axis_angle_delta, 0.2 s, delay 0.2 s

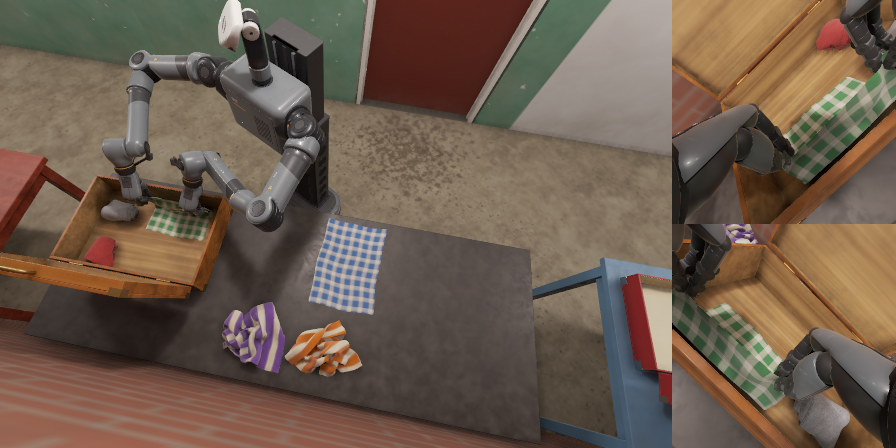R 551 -226 879, -10 -5 -99, 77 62 -11, 0, tips 16 38 123, 24 50 125, 6 52 126, -13 48 121. L 459 -54 878, -10 -6 -99, -94 -32 12, 0, tips 13 -42 123, 24 -49 124, 6 -52 125, -13 -47 121. Base. Camera 562 687 1999, -32 -22 -92, -62 78 3

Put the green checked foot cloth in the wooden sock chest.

right position: 1.5 0.8 -1.8; rotation: -0.48 0.88 -0.04 5.7; thumb: 0.7 4.1 -2.3; index: -0.2 -2.7 -1.4; middle: 0.0 -1.4 -0.8; ring: 0.0 0.1 0.1
left position: 1.7 0.9 -1.8; rotation: -0.43 0.90 -0.01 5.8; thumb: 1.1 -4.0 -2.4; index: -0.2 2.5 -1.4; middle: 0.0 1.5 -0.8; ring: 0.0 0.0 0.0
base: 0.0 0.0 0.0
